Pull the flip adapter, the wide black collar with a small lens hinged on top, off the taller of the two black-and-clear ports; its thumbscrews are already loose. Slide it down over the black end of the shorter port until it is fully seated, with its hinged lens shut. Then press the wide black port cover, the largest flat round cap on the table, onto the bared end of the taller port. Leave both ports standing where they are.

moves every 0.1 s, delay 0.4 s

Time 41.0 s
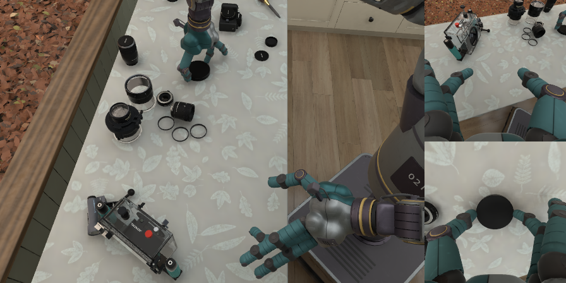C558 R486756502493600507561498579100t500434732i537641725m500562734r463641724e536587434 L540715330425559531538500593125t500578732i537336707m500425735r463336707e631563264

hold
hold
R501491499i500498501r500497501
R498482497500501500500
R491472491500503500500
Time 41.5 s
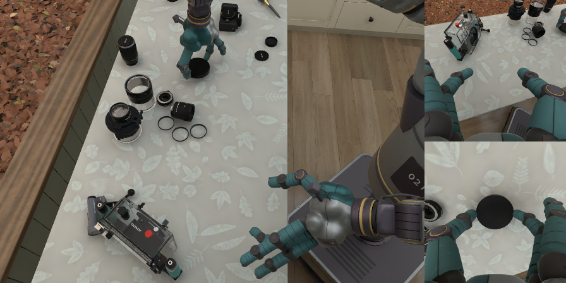C558 R486753502494600507561498579100t500434732i537635728m500562734r463629731e537586433 L540715330425559531538500593125t500578732i537336707m500425735r463336707e631563264

R484466483499506500500
R477465475500508499500
R472467470500509499500
R468471466500510499500
R468474467500511499500
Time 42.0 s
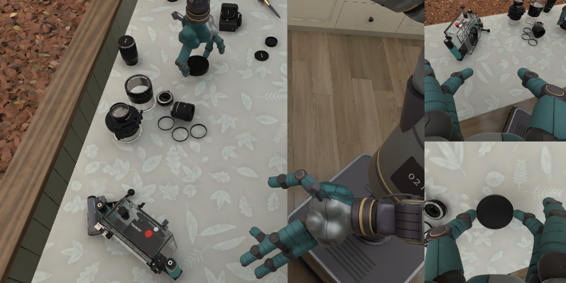C558 R483746499493600507563499578100t500434732i537633729m500562734r463625732e538580428 L540715330425558530538500593125t500578732i537336707m500425735r463336707e631563264

R468477467500511499500
R470479470500510500500
R476484477500508500500
R482489484500506501500
R490493491500503501500
